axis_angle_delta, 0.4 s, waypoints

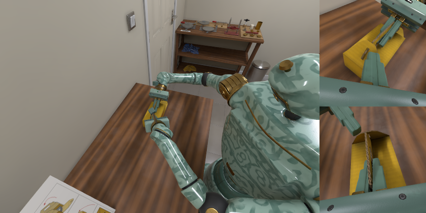R 430 -394 75, 47 74 -48, 85 -53 1, 3. L 451 -317 106, -3 -86 -50, -100 4 -1, 0. Base. Camera 539 161 712, -17 -66 -73, -97 25 -1

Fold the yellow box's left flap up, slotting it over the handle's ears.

right position: 0.0 0.1 -0.1; rotation: -0.77 0.63 -0.01 0.7; gripper: 2.4
left position: 0.2 0.2 -0.3
base: 0.0 0.0 0.0
